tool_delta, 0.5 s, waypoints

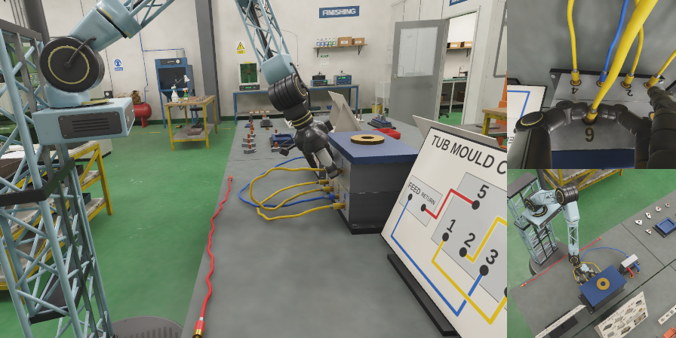R 218 310 915, 46 88 8, -6 -5 100, 11, tips 0 -16 157, 30 103 172, 0 18 160, -30 104 171. Camera 457, -2 30 95, 100 5 0

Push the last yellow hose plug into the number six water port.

R508501500500500500505t500496499i500505497m500503500r500505497
